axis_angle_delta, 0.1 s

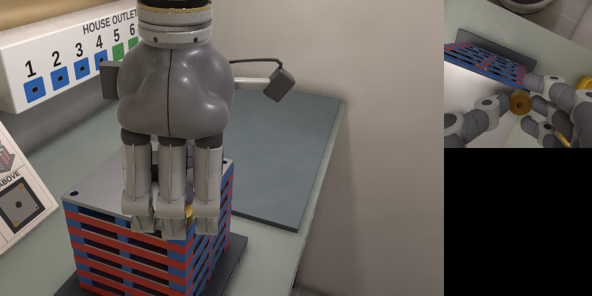R 480 288 201, 0 -1 -100, -56 83 -1, 23, tips 0 -21 175, 30 14 176, 0 25 178, -30 15 176. Base. Camera 270 530 462, 47 -72 -51, -82 -57 4

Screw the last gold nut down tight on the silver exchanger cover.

position: -0.1 0.0 0.1; rotation: 0.00 0.00 -1.00 25.5; gripper: 0.8; thumb: 0.0 1.0 -0.4; index: 0.0 -0.1 0.0; middle: 0.0 -1.1 -0.3; ring: 0.0 0.0 0.0
